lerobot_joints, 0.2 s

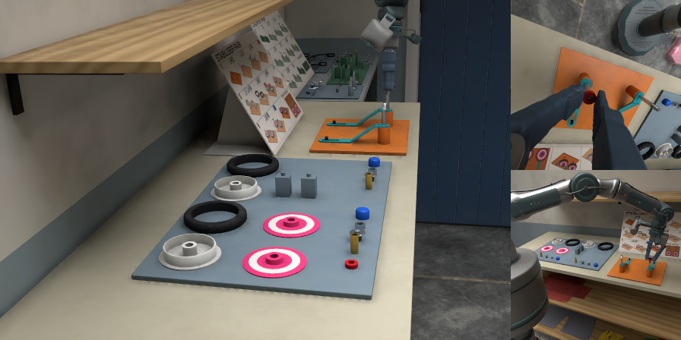R joints 75 71 47 9 71 -58, 251 -672 127, 9 20 -97, 34 92 22, 20. Torso joints 320. Base. Camera 818 1022 536, -10 -93 -34, -99 13 -5
{"j1.pos": 74.7, "j2.pos": 71.5, "j3.pos": 47.2, "j4.pos": 8.7, "j5.pos": 71.4, "j6.pos": -57.9, "grip.pos": 22, "t1.pos": 319.8, "forward.pos": 0.0, "left.pos": 0.0, "turn_left.pos": 0.0}

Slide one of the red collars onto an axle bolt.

{"j1.pos": 74.0, "j2.pos": 70.3, "j3.pos": 51.5, "j4.pos": 7.0, "j5.pos": 65.8, "j6.pos": -57.1, "grip.pos": 18, "t1.pos": 319.8, "forward.pos": 0.1, "left.pos": 0.2, "turn_left.pos": 0.0}
